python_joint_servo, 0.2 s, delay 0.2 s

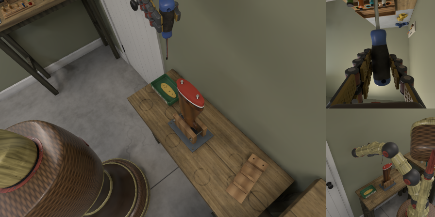R joints 2 23 15 83 -63 101 -51, 550 -263 575, -43 -86 -27, 89 -45 1, 32. Torso joints 263. Base. Camera 267 -521 813, 32 40 -86, 62 -78 -13
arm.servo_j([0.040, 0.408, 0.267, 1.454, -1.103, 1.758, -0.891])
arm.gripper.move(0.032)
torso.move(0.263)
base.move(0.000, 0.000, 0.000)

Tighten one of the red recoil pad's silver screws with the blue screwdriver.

arm.servo_j([-0.046, 0.444, 0.366, 1.550, -1.259, 1.759, -0.725])
arm.gripper.move(0.000)
